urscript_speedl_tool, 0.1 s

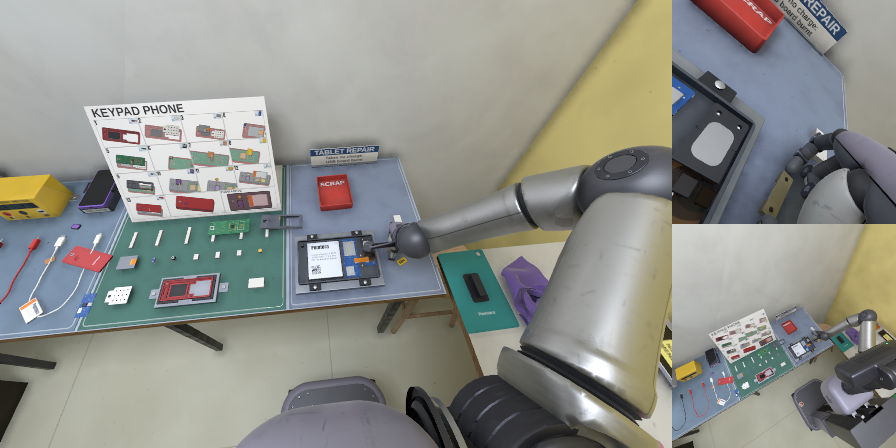R 143 621 357, -7 100 -4, 16 6 99, 27, tips 12 13 90, 14 66 92, 5 38 52, -8 36 46. Base. Camera 1442, 0 82 57, 100 0 0

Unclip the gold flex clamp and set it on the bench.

speedl(in_tool([0.021, -0.022, -0.067, -0.09, 0.01, 0.70]), a=5)
rq_move(157)
set_thumb([0.000, 0.000, 0.000])
set_index([0.000, 0.000, 0.000])
set_middle([0.000, 0.000, 0.010])
set_ring([0.000, -0.006, 0.022])
set_base([0.000, 0.000, 0.00])
